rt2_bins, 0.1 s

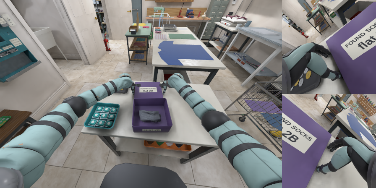R 687 -113 14, 0 14 -99, 100 3 0, 60, tips 13 3 105, 18 76 105, 3 75 105. L 663 130 14, 2 -14 -99, -99 -16 0, 61, tips 13 -3 104, 18 -76 105, 3 -76 105. Base. Head 6 41. Camera 125 8 544, 68 7 -73, 10 -100 -1

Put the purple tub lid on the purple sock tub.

0 128 128 128 128 128 128 66 128 128 128 128 128 128 128 128 128 128 128 128 128 128 128 63 128 128 128 128 128 128 128 129 128 128 128 128 128 128
